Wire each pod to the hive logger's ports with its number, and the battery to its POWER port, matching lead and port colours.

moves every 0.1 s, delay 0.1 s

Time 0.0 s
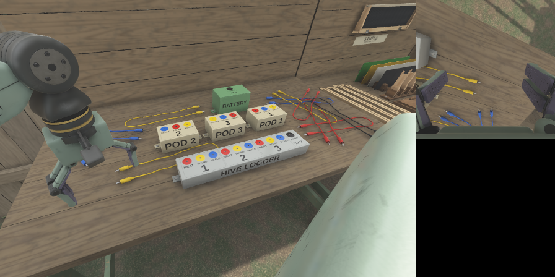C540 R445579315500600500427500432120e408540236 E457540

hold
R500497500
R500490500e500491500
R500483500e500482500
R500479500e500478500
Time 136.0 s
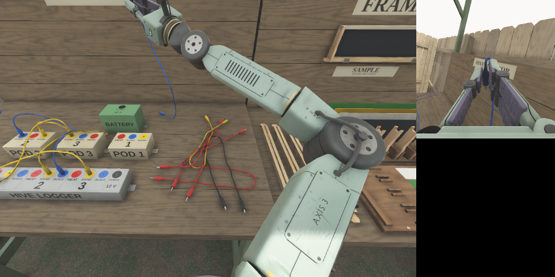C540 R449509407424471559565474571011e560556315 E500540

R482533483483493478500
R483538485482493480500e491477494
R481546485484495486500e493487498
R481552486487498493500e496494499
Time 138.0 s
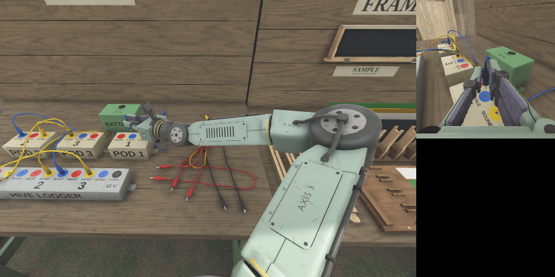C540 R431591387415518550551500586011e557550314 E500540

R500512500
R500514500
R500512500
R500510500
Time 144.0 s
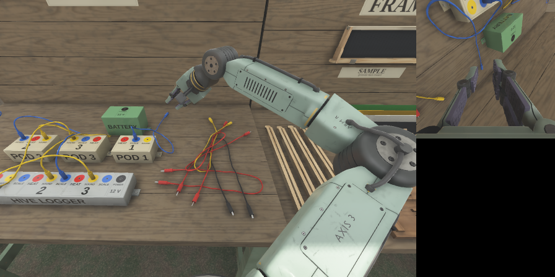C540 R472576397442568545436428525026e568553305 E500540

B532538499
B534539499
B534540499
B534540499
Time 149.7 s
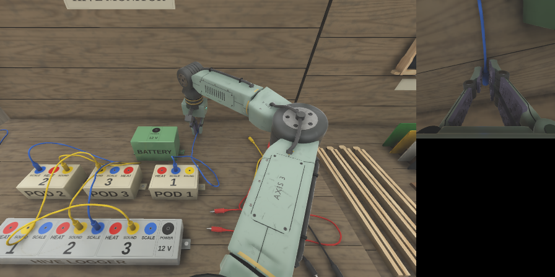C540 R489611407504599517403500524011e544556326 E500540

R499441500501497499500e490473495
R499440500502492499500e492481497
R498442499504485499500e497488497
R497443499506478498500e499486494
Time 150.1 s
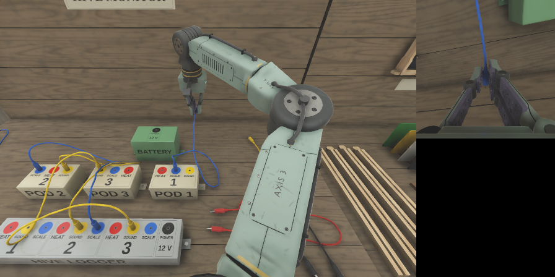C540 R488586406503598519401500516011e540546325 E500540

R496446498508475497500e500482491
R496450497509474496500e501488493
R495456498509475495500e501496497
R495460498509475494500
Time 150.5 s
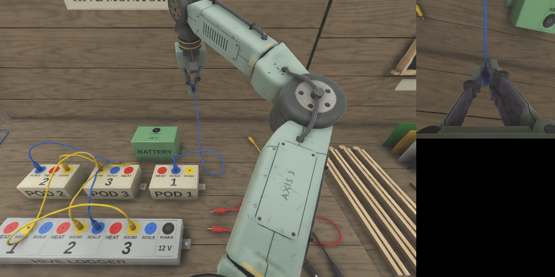C540 R487563405498595531402505479011e540540322 E500540

R494466497509475494500
R493469496509475493500
R491474496509476492500e502500498
R490478496510477492500e503504500
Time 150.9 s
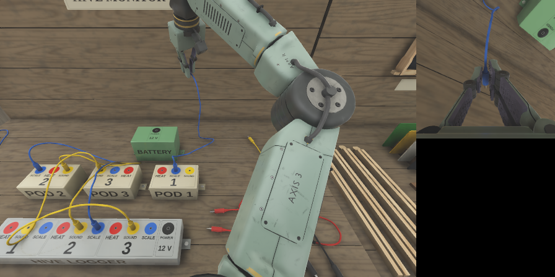C540 R484548404494590542418519447011e541537320 E500540

R491481496510477492500
R491483495510477491500
R490486494511478490500
R488490494511478489500e507506499
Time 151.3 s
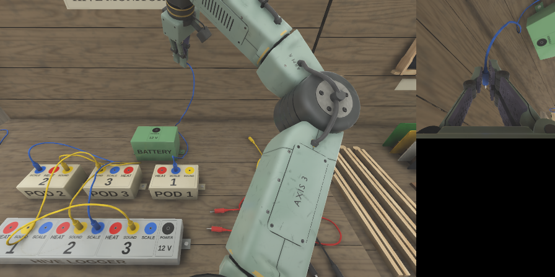C540 R480540402489584552444538427011e543538319 E500540

R487493493511478489500e506512503
R487495493512478488500e507512502
R488498493512480487500e509507498
R487500492512480487500e509505497
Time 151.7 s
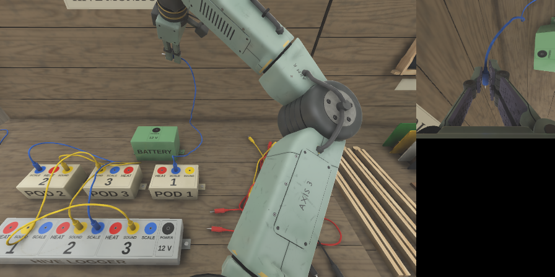C540 R474537399484576563477559422011e546541319 E500540

R487502493511482488500
R488504494510484489500
R489505494509486490500
R491504495508489492500
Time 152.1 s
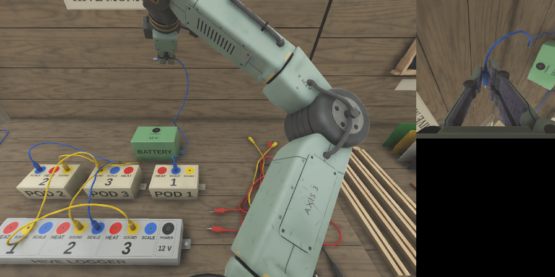C540 R469539396480569570508572431011e549544318 E500540

R495503497504494495500
R498501499501498498500
hold
hold
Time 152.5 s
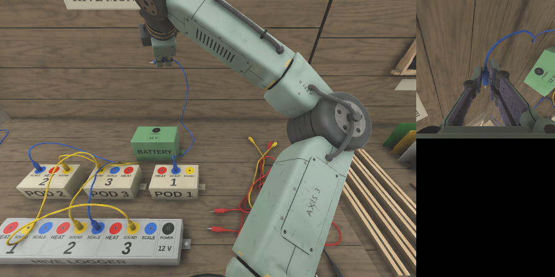C540 R467540395479566572518575436011e551545318 E500540

hold
B498500500
B491502500
B481505500
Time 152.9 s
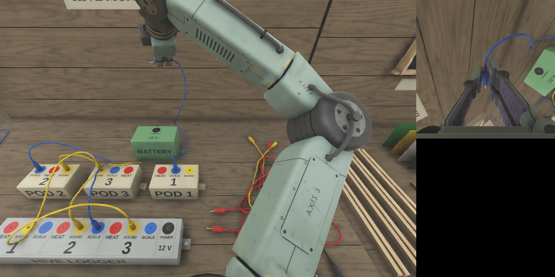C540 R467540395479566572518575436011e550545318 E500540

R499498498501500500500 B471509500
B463512499
R500499499 B456514499
B448516499
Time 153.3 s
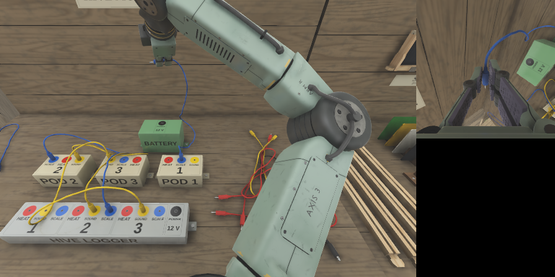C540 R467539395479566572518575437011e551545320 E500540

B442517500
B438518500
B436519500
B436520499
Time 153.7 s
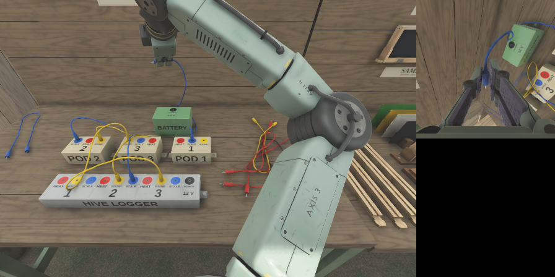C540 R467539395479566572518575437011e552545322 E500540

B435520499
B436519499
B438518500
B443517500
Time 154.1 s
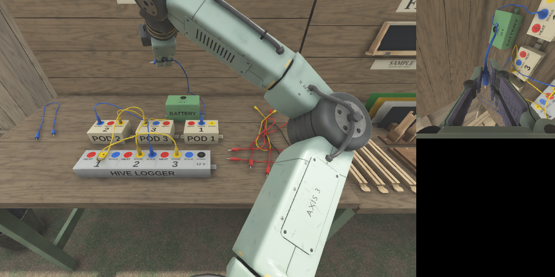C540 R467539395479566572518575437011e552545321 E500540

B448516499
B456514499
B463511500
B472508500
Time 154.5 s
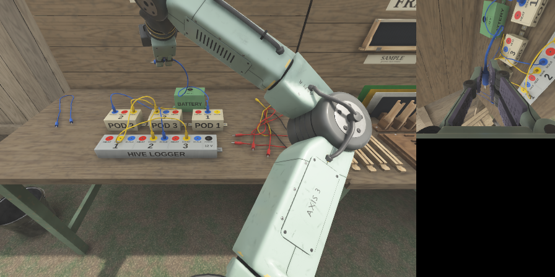C540 R467539395479566572518575437011e551545320 E500540

B482505500
B491503500
hold
hold
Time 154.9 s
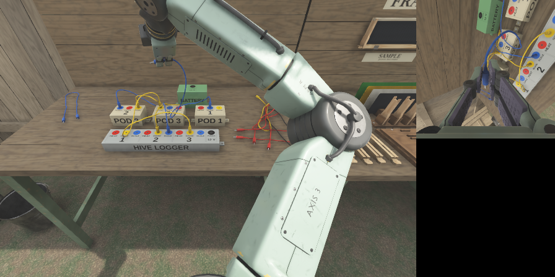C540 R467539395479566572518575437011e551545318 E500540

hold
hold
hold
R495503497504495495500
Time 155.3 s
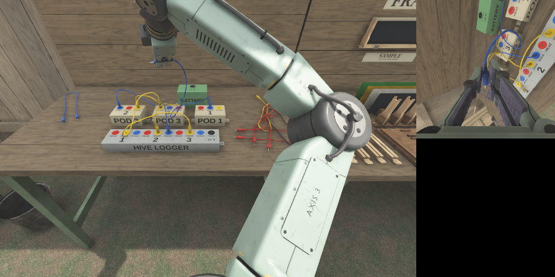C540 R467539395479566572518575437011e551545318 E500540

R490507495508490490500
R487511493512486487500
R485514492513484485500
R484516491514484483500
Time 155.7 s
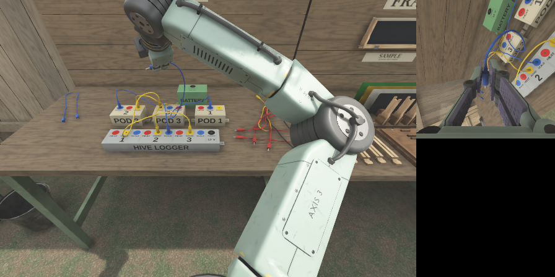C540 R463543392477559577539578452011e552547318 E500540

R483517491514485483500
R483519491514486483500e505501496
R483521492515486482500
R482523492515487481500
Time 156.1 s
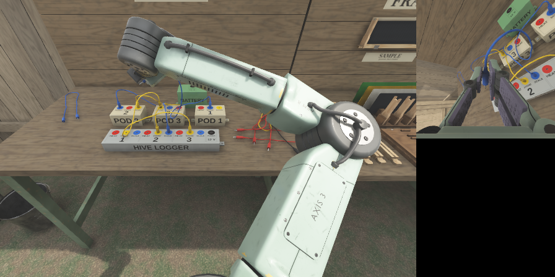C540 R456551389473548583566572479011e555549316 E500540

R482525492515488481500
R482526493515488481500
R483526494515489481500
R482528495516490480500
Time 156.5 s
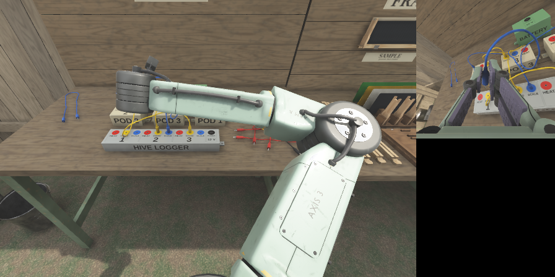C540 R448561386470537588585551508011e555549316 E500540

R483529496516491480500
R484531498516492480500e489511513
R484532500516493481500e487518517
R482536503514494483500
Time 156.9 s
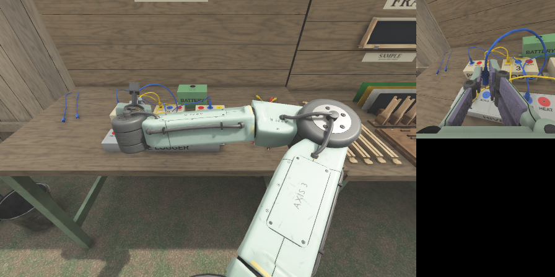C540 R441574384468524591594520528011e551550320 E500540

R481538507511495486500
R482537514506498492500
R484533519
R487523522
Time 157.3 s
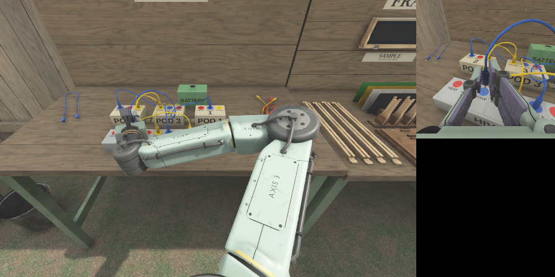C540 R433590389466517593594499534011e542558328 E500540

R491513520
R495506513
hold
hold
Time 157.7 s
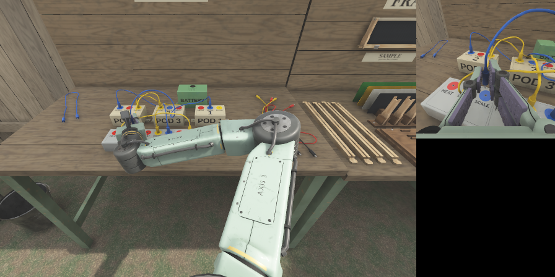C540 R429595396466517593594500534011e537563332 E500540

hold
hold
hold
hold
R500506500
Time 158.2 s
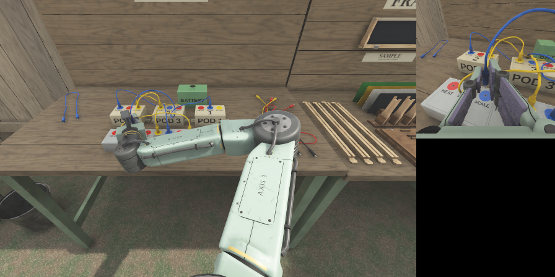C540 R429595396466517593594500534011e537563332 E500540

R500512500
R500514500
R500512500500500499500
R500510500
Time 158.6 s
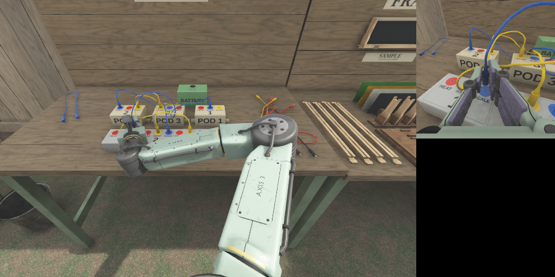C540 R429600396466517593594500534011e537566332 E500540

R500508500
hold
R500503500
hold
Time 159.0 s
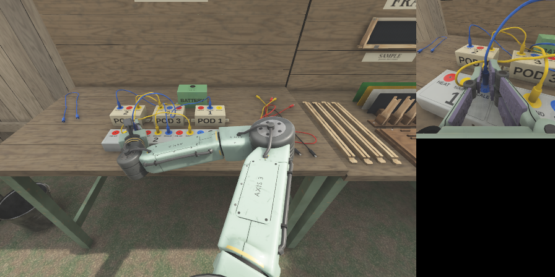C540 R429602396466517593594499534011e537568333 E500540

hold
R500506500
R500511500497500499500
R500514500496500499500
R500516500495500499500
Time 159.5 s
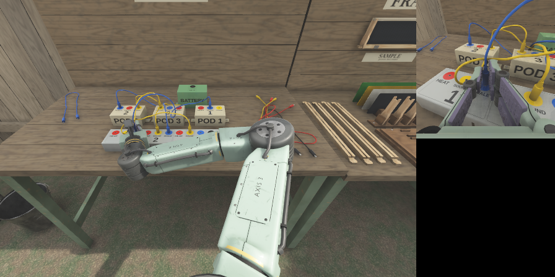C540 R429604396467518593594499534011e536568333 E500540

R500516500
R499512500
R500505500499500499500
R500499499501500500500
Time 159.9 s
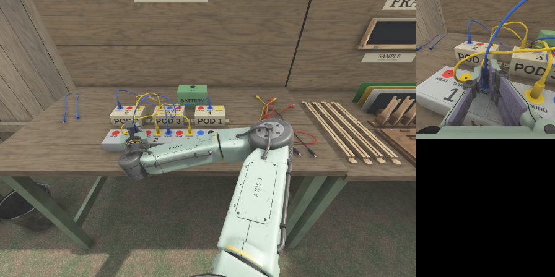C540 R429605396467519592594499534011e536569334 E500540

R500498499501500501500
hold
hold
R500498499501499500515
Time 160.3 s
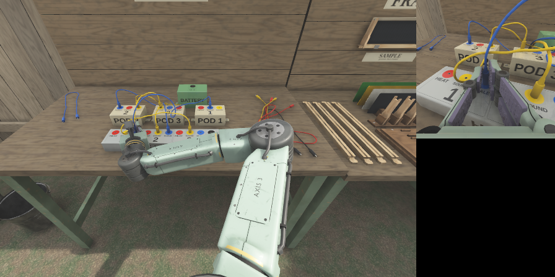C540 R429605396467518593594499534011e537569333 E500540

hold
R500499500500500500500
hold
R500500500
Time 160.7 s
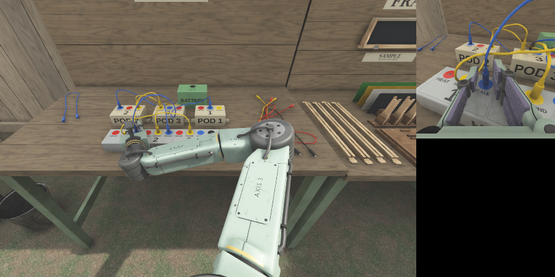C540 R429604396466517593594499534026e537569333 E500540

hold
hold
hold
R504496490
R508490479
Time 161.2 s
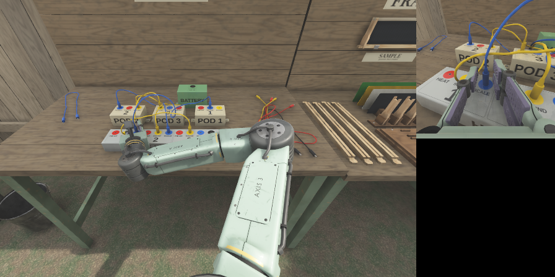C540 R429604395466517593594499534026e537569333 E500540

R513480470498500499500e513478490
R515475467495500497500
R513474475492500495500
R509478486489500493500
